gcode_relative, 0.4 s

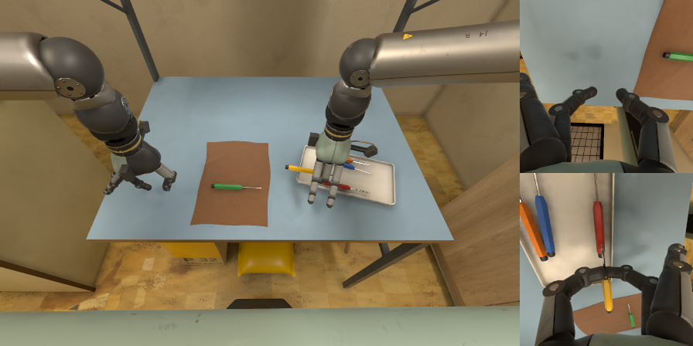R 484 -174 53, -9 2 -100, -97 24 9, 0, tips 0 -10 128, 23 91 139, 0 5 130, -23 91 139. L 430 249 90, 0 0 -100, -2 -100 0, 28, tips 0 24 145, 23 -103 129, 0 -22 147, -23 -103 129. Base. Camera 127 0 577, 57 -1 -82, -1 -100 0

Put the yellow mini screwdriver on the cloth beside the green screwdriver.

T1 G91 G1 X1.9 Y91.6 Z-2.1 A0.3 B0.1 C5.5 S0.0
T2 G91 G1 X0.0 Y0.3 Z-0.1 A0.0 B0.0 C0.0 S28.5
